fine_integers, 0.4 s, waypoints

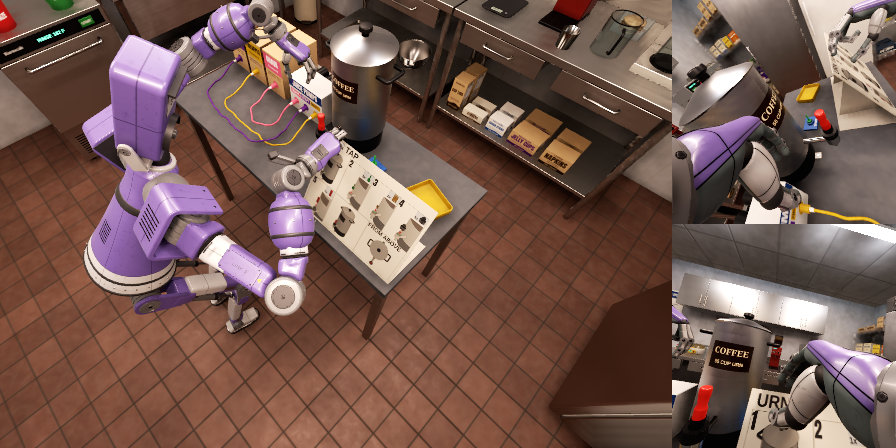R 545 -191 1118, 63 41 -66, 76 -14 63, 38, tips 15 20 125, 24 73 125, 6 73 125, -10 40 66. L 633 115 1122, 0 0 -100, -62 79 0, 51, tips 15 -14 124, 24 -79 125, 6 -80 125, -10 -40 66. Base. Camera 126 -767 1872, 30 40 -87, 80 -60 0
54466,-19087,111764,19046,19342,11979,3822,1514,2010,12450,2360,7324,12548,597,7340,12529,-999,4017,6614,63315,11486,112226,-10256,29663,-28,5093,1494,-1366,12435,2360,-7944,12545,587,-7975,12500,-981,-4022,6606,0,0,0

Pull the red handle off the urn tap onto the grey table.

58429,-9741,111219,22130,20504,5669,3799,1522,1997,12451,2356,7294,12553,592,7285,12536,-968,4016,6644,63327,11495,112192,-10257,29669,-32,5105,1537,-1438,12435,2366,-7894,12553,584,-7940,12517,-980,-4022,6640,-3,5,0
